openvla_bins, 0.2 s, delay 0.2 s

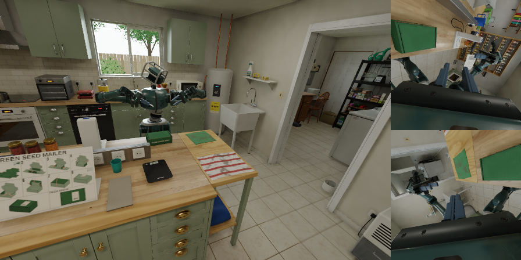R -402 -223 1383, 77 38 50, -53 82 19, 0. L -195 -247 1456, -84 54 -10, -41 -74 -54, 31. Base. Camera 770, 6 -91 -42

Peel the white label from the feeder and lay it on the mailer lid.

142 152 136 125 131 109 0 123 155 133 113 123 137 60 128 128 128
